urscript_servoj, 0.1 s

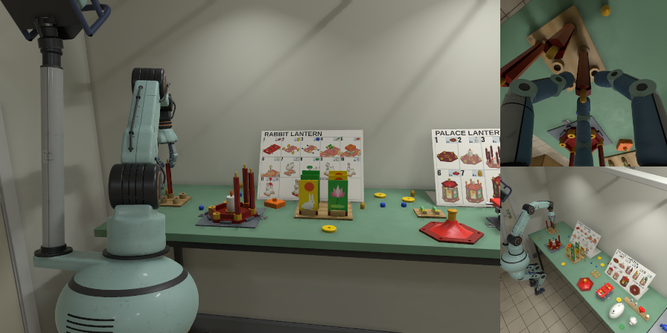R joints -20 31 67 -4 72 78, 543 199 955, -1 0 -100, 54 -84 0, 29, tips 0 -21 146, 20 11 146, -20 12 146. Torso joints 178. Base. Camera -892 -522 1274, 95 24 -21, 24 -97 -4
servoj([-0.3546, 0.5428, 1.1714, -0.0676, 1.2572, 1.3653])
rq_move(203)
set_thumb([0.000, -0.021, 0.146])
set_index([0.020, 0.011, 0.146])
set_middle([-0.020, 0.012, 0.146])
set_torso([0.178])
set_base([0.000, 0.000, 0.0000])

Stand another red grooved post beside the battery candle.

servoj([-0.3541, 0.5447, 1.1769, -0.0675, 1.2494, 1.3653])
rq_move(216)
set_thumb([0.000, -0.017, 0.146])
set_index([0.016, 0.009, 0.146])
set_middle([-0.017, 0.010, 0.146])
